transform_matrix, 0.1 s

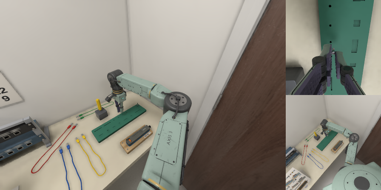R 796 -44 76, 0 0 -100, -90 -43 0, 5. Base. Camera 240 -26 566, 79 -25 -57, -30 -95 0
matrix: 0.433 -0.902 0.001 0.796 -0.902 -0.433 0.003 -0.044 -0.002 -0.002 -1.000 0.076; gripper: 0.005
base: 0.000 0.000 0.000

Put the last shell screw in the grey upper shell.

matrix: 0.360 -0.933 0.001 0.758 -0.933 -0.360 0.003 -0.043 -0.002 -0.002 -1.000 0.101; gripper: 0.000
